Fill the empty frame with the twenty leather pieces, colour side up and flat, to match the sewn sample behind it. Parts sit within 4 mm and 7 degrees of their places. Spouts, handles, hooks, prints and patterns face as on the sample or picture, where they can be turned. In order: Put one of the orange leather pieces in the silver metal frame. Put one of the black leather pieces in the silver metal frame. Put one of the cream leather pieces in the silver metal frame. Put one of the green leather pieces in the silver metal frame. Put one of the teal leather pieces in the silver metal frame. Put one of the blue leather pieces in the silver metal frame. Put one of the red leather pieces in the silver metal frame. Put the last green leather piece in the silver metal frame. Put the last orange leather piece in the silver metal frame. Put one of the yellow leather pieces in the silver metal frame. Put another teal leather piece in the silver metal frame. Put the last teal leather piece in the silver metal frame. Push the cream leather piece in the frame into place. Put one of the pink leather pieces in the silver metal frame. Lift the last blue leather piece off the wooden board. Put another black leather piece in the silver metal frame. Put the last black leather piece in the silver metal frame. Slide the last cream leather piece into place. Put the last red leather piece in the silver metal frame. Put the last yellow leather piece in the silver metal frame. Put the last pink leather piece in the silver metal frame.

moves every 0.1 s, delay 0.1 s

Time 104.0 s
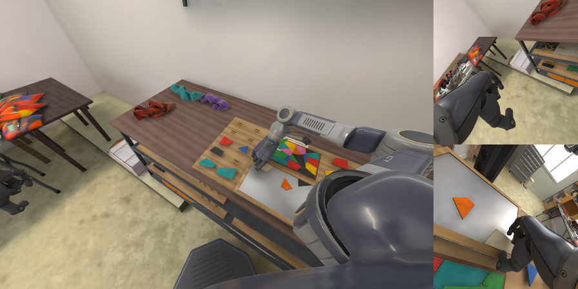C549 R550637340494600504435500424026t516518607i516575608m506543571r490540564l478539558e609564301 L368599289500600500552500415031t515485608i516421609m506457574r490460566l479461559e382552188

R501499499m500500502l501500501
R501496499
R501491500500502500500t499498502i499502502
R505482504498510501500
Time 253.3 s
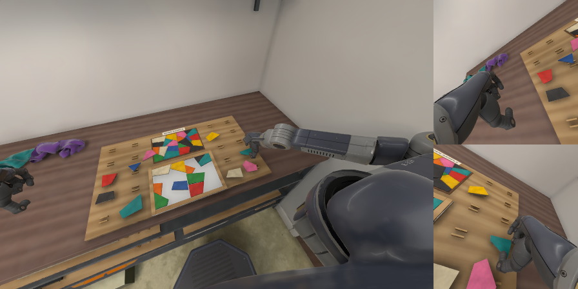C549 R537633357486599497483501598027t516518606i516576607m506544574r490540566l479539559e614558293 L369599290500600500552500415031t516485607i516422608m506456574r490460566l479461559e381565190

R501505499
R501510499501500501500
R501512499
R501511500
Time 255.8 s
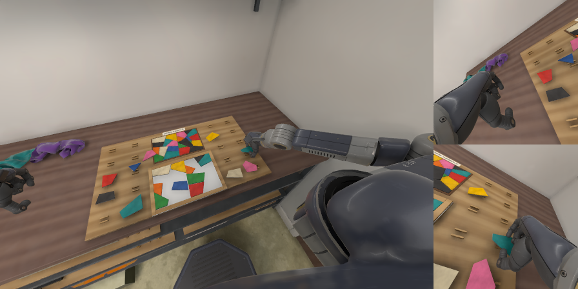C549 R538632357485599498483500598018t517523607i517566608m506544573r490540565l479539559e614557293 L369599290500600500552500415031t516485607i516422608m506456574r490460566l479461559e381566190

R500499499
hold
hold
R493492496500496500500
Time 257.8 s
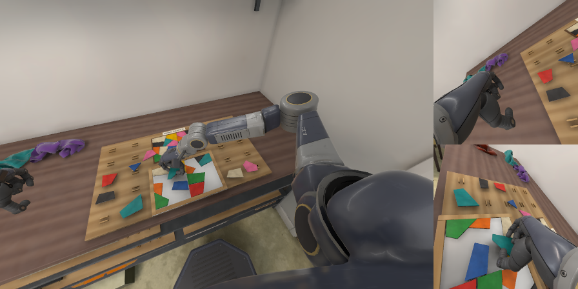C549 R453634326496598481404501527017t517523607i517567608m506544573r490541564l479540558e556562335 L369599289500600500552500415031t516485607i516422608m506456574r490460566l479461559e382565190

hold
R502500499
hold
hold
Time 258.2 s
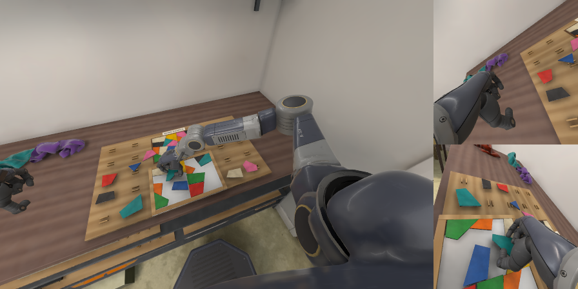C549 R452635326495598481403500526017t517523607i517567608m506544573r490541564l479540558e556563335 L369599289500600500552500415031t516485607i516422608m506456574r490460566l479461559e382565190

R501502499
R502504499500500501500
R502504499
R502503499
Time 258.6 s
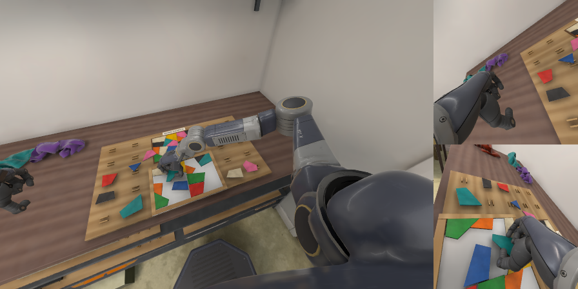C549 R453636326494598481403500526017t517523607i517567608m506544573r490541564l479540558e556564335 L369599289500600500552500415031t516485607i516422608m506456574r490460566l479461559e382565190

hold
R501500500i500499499
hold
Rt500499500i500501500
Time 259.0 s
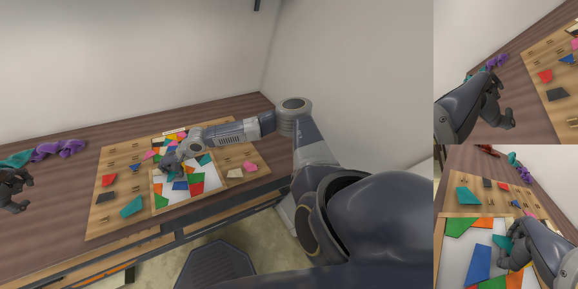C549 R453637326494598481403500526017t517523607i517567608m506544573r490541564l479540558e556565335 L369599289500600500552500415031t516485607i516422608m506456574r490460566l479461559e382565190

Rt500497500i500502500
Rt500496500i500504500
Rt499495500i499505500
R501500499i499509500m500500501r500500501l500500501
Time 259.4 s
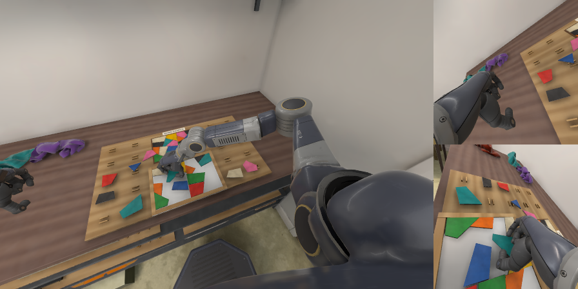C549 R453637326494598481403500526023t517519607i517571608m506544573r490541564l479540558e556565335 L369599289500600500552500415031t516485607i516422608m506456574r490460566l479461559e382565190

Ri499508499
Rt500500499i500503499m500500501
Rm500500501l500499501
R501498499
R501495499i500499500
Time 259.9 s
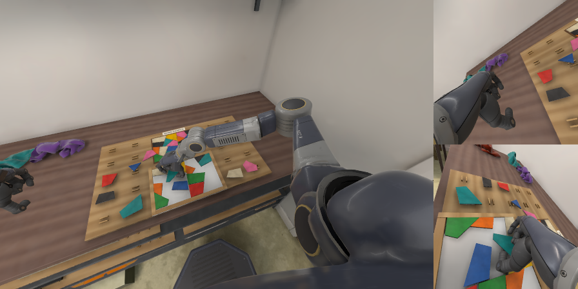C549 R453637326494598481403500526028t516518606i516577607m506544574r490541565l478539560e556565335 L369599289500600500552500415031t516485607i516422608m506456574r490460566l479461559e382565190

R500490498500501500500t499497502i499503502
R496481493501505499500e491482502
R489473485502510498500e482473504
R478476472503515497500
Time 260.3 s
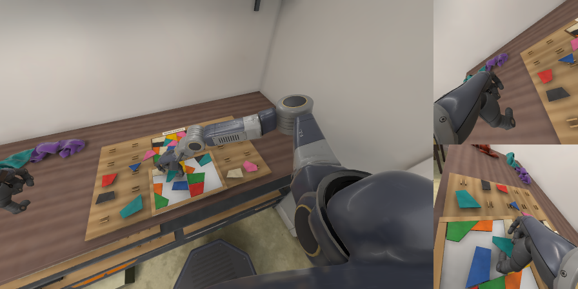C549 R452633325494598482404500529031t515515608i516579609m506544574r490541565l478539560e555561335 L369599289500600500552500415031t516485607i516422608m506456574r490460566l479461559e382566190

R468483461503518497500
R461490454503520498500
R459499452504521499500e425506487
R462507456503520499500e427509478
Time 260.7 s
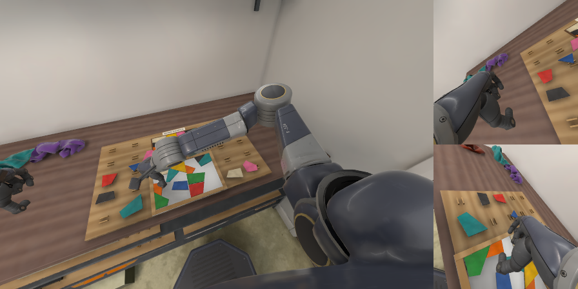C549 R436625307495599489417502556032t515515608i515580609m506544574r490541565l478539560e526557333 L369599289500600500552500415031t516485607i516422608m506456574r490460566l479461559e382565190

R469513462503518499500e438512475
R480516474502514500500e455512477
R490516485502509500500
R497510494501504500500
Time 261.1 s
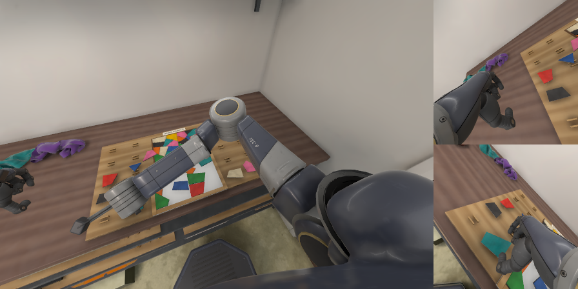C549 R425630294494600494431500573032t515515608i515580609m506544574r490541565l478539560e508560325 L369599290500600500552500415031t516485607i516422608m506456574r490460566l479461559e382565190

hold
hold
hold
hold
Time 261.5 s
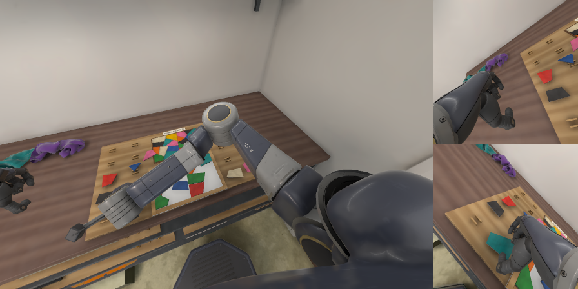C549 R424632293494600495434500575032t515515608i515580609m506544574r490541565l478539560e505562323 L369599290500600500552500415031t516485607i516422608m506456574r490460566l479461559e382565190

hold
hold
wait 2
R502505500500501500500
R502511500
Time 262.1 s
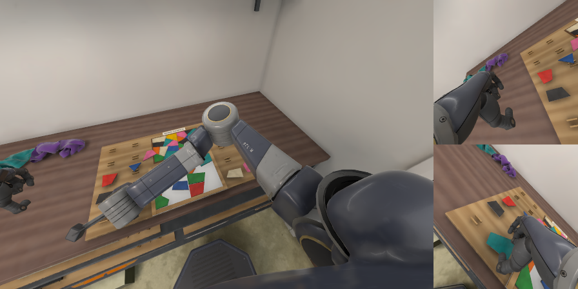C549 R424633293494600495434500575032t515515608i515580609m506544574r490541565l478539560e505563323 L369599290500600500552500415031t516485607i516422608m506456574r490460566l479461559e382565190

R501513500
R501512499
R501508499
R501505500
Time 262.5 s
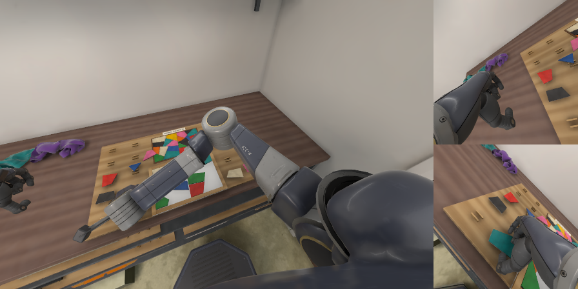C549 R424638293494600495435500576032t515515608i515580609m506544574r490541565l478539560e505566322 L369599290500600500552500415031t516485607i516422608m506456574r490460566l479461559e382565190

hold
hold
Rt501503498i501496498
R501499499t501505498i501495498
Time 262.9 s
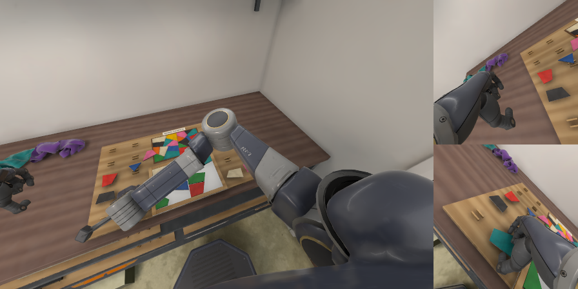C549 R424639293494600495435500576031t516515608i516579609m506544574r490541565l478539560e505566322 L369599290500600500552500415031t516485607i516422608m506456574r490460566l479461559e382565190

hold
Rt500504500i500498500
Rt500501500i500499500m500500499l501500499
hold
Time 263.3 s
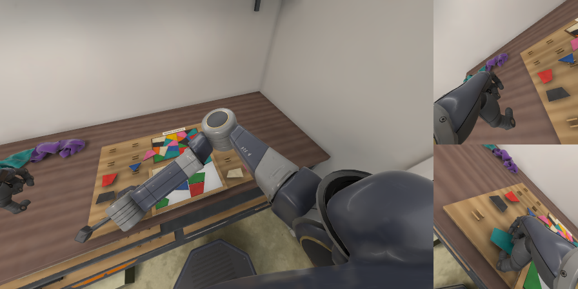C549 R424639293494600495435500576025t516519607i516575608m506544574r490541565l479539560e505566322 L369599290500600500552500415031t516485607i516422608m506456574r490460566l479461559e382565190

Rt500499500r500500499
R501497500m500500499
R501494500t500501500l500501499
R502492499
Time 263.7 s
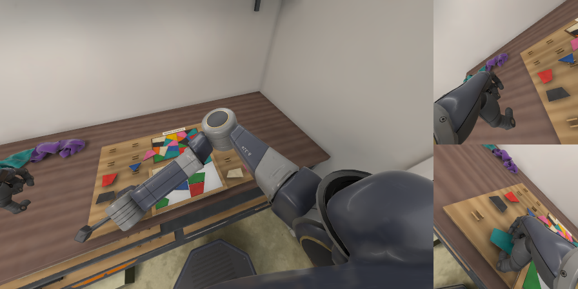C549 R424638293494600495435500576026t516518607i516575608m506544573r490541565l479539559e505566323 L369599290500600500552500415031t516485607i516422608m506456574r490460566l479461559e382565190

R502491499e499494500
R501489499e500492501
R501489499e499493500
R501489499
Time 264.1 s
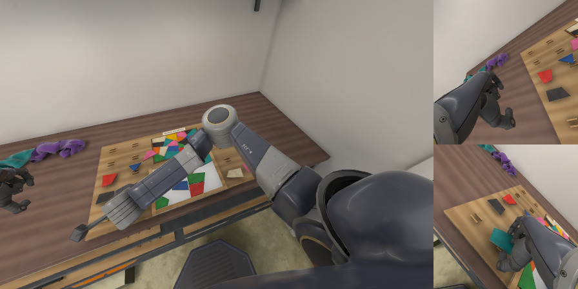C549 R424634293494600495435500576026t516519607i516575608m506544573r490541565l479540558e505564323 L369599290500600500552500415031t516485607i516422608m506456574r490460566l479461559e382565190

R501491500
R501495500
hold
hold
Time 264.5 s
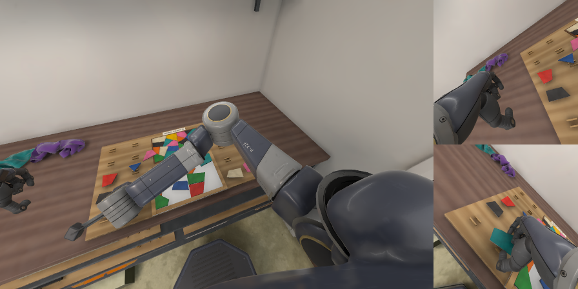C549 R424632293494600495435500576026t516519607i516575608m506544573r490541565l479540558e505562323 L369599290500600500552500415031t516485607i516422608m506456574r490460566l479461559e382565190

R502495500500494500500
R504491500501487500500
R509488502502479501500e521487513
R514487503502471501500e531486517
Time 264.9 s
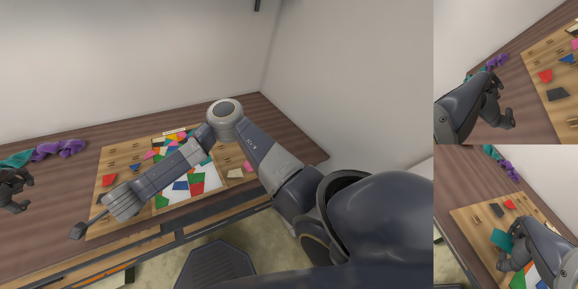C549 R425629293494600495425499566026t516519607i516575608m506544573r490541565l479540558e508561325 L369599290500600500552500415031t516485607i516422608m506456574r490460566l479461559e382565190

R518489504502466500500e538485517
R521492505502464500500e538484514
R522495505502466500500e536484511
R521496504502468500500e527480506
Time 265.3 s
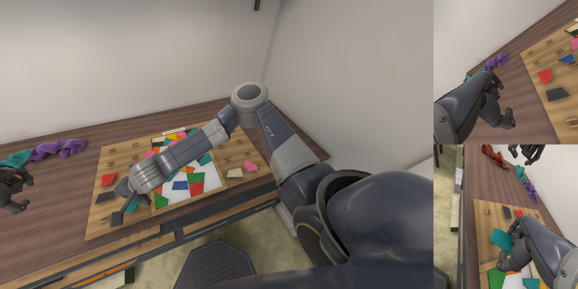C549 R432625295497600496402498521026t516519607i516575608m506544573r490541564l479540558e522553332 L369599290500600500552500415031t516485607i516422608m506456574r490460566l479461559e382565190

R519498504502470500500e523483504
R517499504501472500500e521497504
R517500504501473500500e521521505
R518500504501471500500e523543505
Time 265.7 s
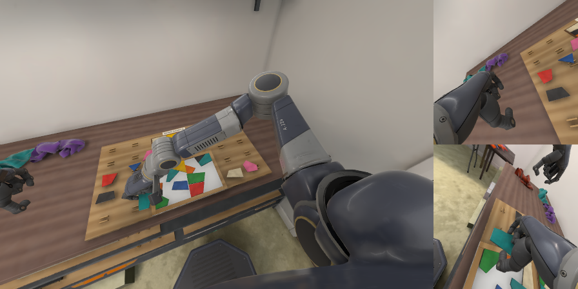C549 R441624298498600497404498473026t516519607i516575608m506544573r490541564l479540558e536551335 L369599290500600500552500415031t516485607i516422608m506456574r490460566l479461559e382565190

R521501504501468500500e520550502
R522502504501466500500e512537499
R523504504501464499500e502524498
R523505505501462499500e494517497
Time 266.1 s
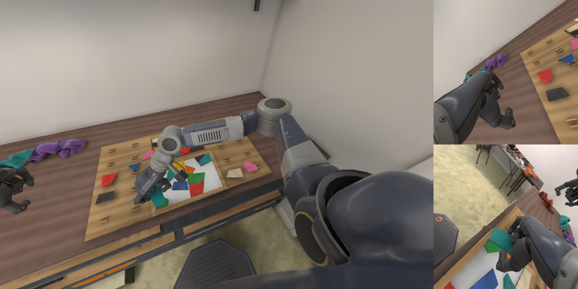C549 R450625300500600498429499430026t516519607i516575608m506544573r490541564l479540558e542567335 L369599289500600500552500415031t516485607i516422608m506456574r490460566l479461559e381565190

R522506504501462499500e487512497
R522508505501462499500e485504498
R522509505501462499500
R520510504501465499500
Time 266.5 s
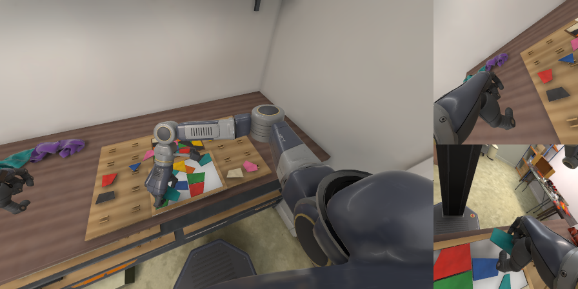C549 R460629302502600499478500402026t516519607i516575608m506544573r490541564l479540558e536571334 L369599289500600500552500415031t516485607i516422608m506456574r490460566l479461559e382565190

R516512503500469498500
R511512502500474498500e480498496
R506509501501481499500e481498496
R503506500501489500500e487501497
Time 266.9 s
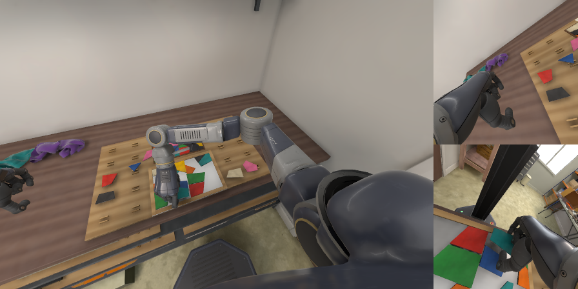C549 R464633304504600500514499401026t516519607i516575608m506544573r490541564l479540558e530572333 L369599289500600500552500415031t516485607i516422608m506456574r490460566l479461559e382565190

R502503499500495500500e495500499
Re498498500
hold
hold
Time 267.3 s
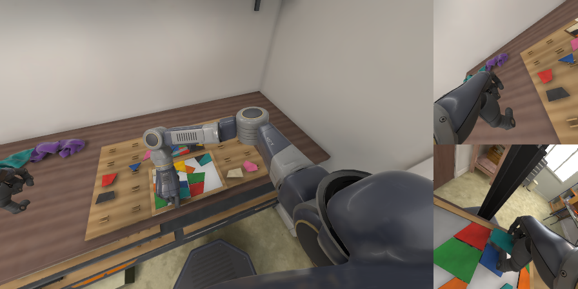C549 R465634304504600500522499402026t516519607i516575608m506544573r490541564l479540558e527571332 L369599290500600500552500415031t516485607i516422608m506456574r490460566l479461559e382565190

R501502500501501500500
R501504501
R501504500
R501503500
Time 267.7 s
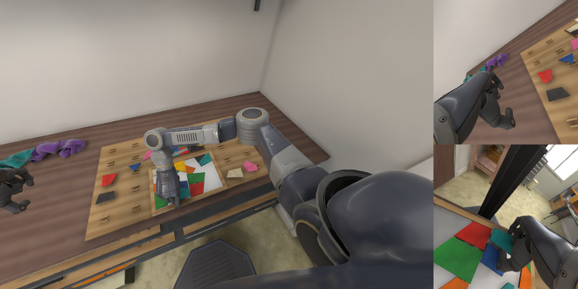C549 R465636304504600501521500402026t516519607i516575608m506544573r490541564l479540558e527571332 L369599290500600500552500415031t516485607i516422608m506456574r490460566l479461559e382565190

hold
hold
R501500499t500501500
Rt500499500i500501500
Rt499498501i500502500
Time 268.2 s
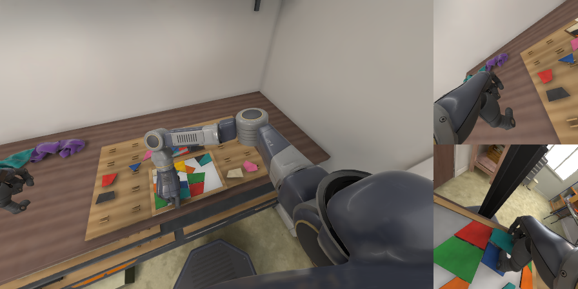C549 R464636304504600501521500402026t516518607i516576608m506544573r490541564l479540558e527572332 L369599290500600500552500415031t516485607i516422608m506456574r490460566l479461559e382565190

Rt499497501i499503500
Rt500498501
Ri500501500m500500501
Rt500499500r500500501l500500501
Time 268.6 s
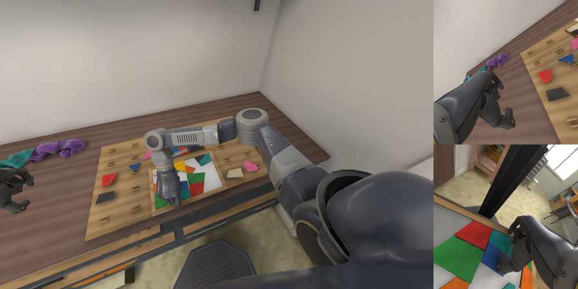C549 R464636304504600501521500402031t516516608i516579608m506544573r490541565l479540558e527572332 L369599290500600500552500415031t516485607i516422608m506456574r490460566l479461559e382565190

R501499500m500500501
R501495500m500500501
R501491499500502500500t499497504i499504507l500499501
R500486500500509501500t500493512i499512517
R498482503500518502500t500489515i500509515
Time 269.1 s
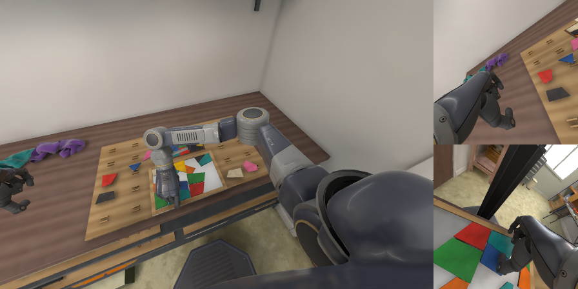C549 R464633304504600501515500401038t515512613i515585618m506544574r490541565l479539560e529571333 L369599290500600500552500415031t516485607i516422608m506456574r490460566l479461559e382565190

R494480506500524503500t500493511r500500501
R490481510500528504500t501496505i500501502e523492505
R485482514500532505500t500500501
R481484516500535505500t500499500
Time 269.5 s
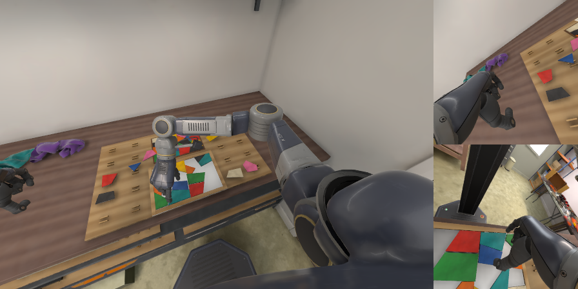C549 R459625309499600501473500404048t516504625i515591625m506544574r490541566l479539560e539568335 L369599289500600500552500415031t516485607i516422608m506456574r490460566l479461559e382565190

R479487517499535504500
R479490519498535504500e514496501
R478494520497535505500e512494501
R478496520497535505500
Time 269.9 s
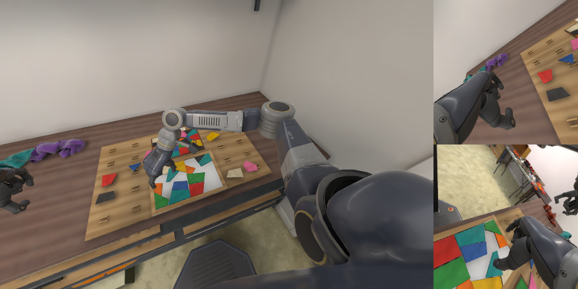C549 R450621316494600500432496427049t515503624i515591625m506544574r490541566l479539560e544568335 L369599289500600500552500415031t516485607i516422608m506456574r490460566l479461559e382565190

R478499519497535505500
R478503518497535505500
R481507516496532504500e497489501
R485510513496527504500e494485501
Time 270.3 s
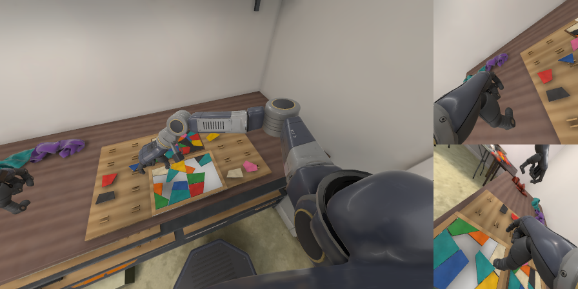C549 R438622325487599500404487476049t515503624i515591625m506544574r490541566l479539560e547564335 L369599289500600500552500415031t516485607i516422608m506456574r490460566l479461559e382566190

R491511508498520503500
R497510503498514502500
R500506500499507501500
hold
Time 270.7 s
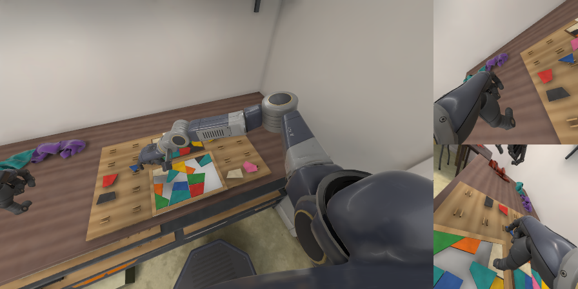C549 R436627328484599500401484498049t515503624i515591625m506544574r490541566l479539560e545561336 L369600289500600500552500415031t516485607i516422608m506456574r490460566l479461559e382566190

hold
hold
hold
R502505498
R502510497
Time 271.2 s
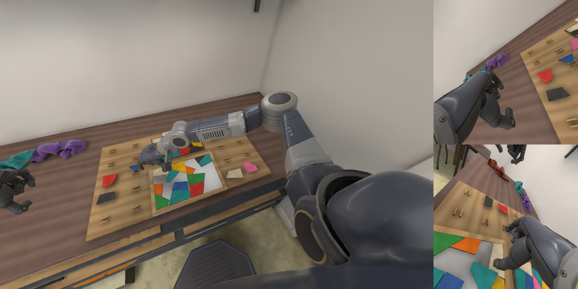C549 R435627328483599500401483498049t515503624i515591625m506544574r490541566l479539560e545561336 L369600289500600500552500415031t516485607i516422608m506456574r490460566l479461559e382566190

R501510498
R501507499
R501504499
hold
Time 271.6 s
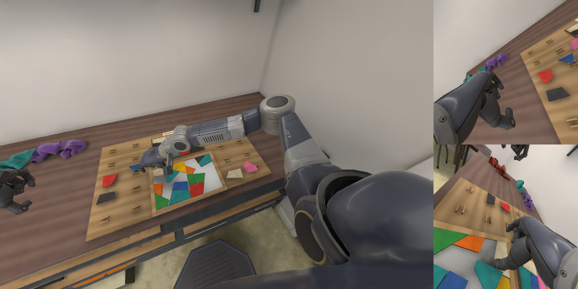C549 R436631327484599500401484499049t515503624i515591625m506544574r490541566l479539560e545564335 L369600289500600500552500415031t516485607i516422608m506456574r490460566l479461559e382566190

R502499499
R503499499
R504499500
R504500500
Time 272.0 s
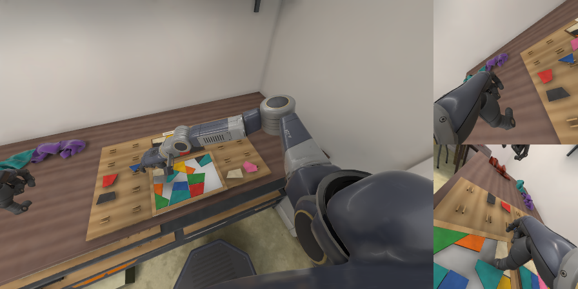C549 R436631327484599500401484498049t515503624i515591625m506544574r490541566l479539560e545564336 L369600289500600500552500415031t516485607i516422608m506456574r490460566l479461559e382566190

R503501499
R503502499
R504501499
R505500499
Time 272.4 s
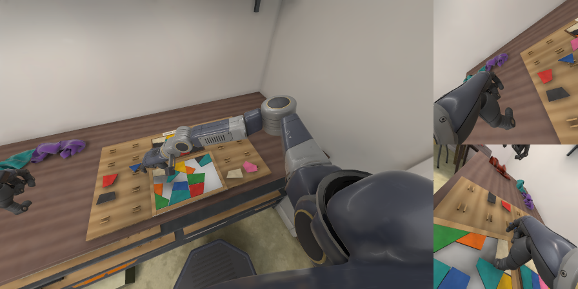C549 R437632327483599500401483498049t515503624i515591625m506544574r490541566l479539560e546564336 L369600289500600500552500415031t516485607i516422608m506456574r490460566l479461559e382566190

R505500500t499499500
R503499500
R501496499
R500490500t500499500e500492501
